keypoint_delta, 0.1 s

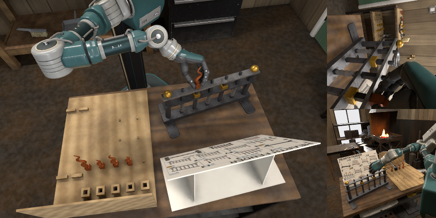R 100 628 498, 26 73 -63, 92 1 40, 13, tips 15 33 124, 21 61 125, 4 60 126, -13 54 121, -28 57 109. Base. Camera 823, -3 85 53, 100 4 0

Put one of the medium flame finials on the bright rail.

R499497503512501505489501495t500499500i500501500m500501500r500501500l500501500
